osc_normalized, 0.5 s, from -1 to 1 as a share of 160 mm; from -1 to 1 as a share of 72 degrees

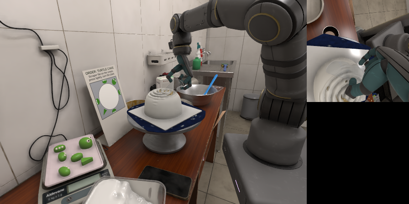R 366 -121 1022, 54 23 -81, -82 -7 -57, 23, tips 13 15 91, 14 64 92, 5 38 52. Base. Camera 324 469 1182, 20 -91 -35, -98 -20 -3

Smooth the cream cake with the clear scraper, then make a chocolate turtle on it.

[-0.092, 0.215, -0.025, -0.122, -0.077, -0.352, 0.79, 0.004, 0.001, 0.001, -0.002, -0.005, 0.000, 0.000, 0.000, 0.000, 0.000, 0.000, 0.000]
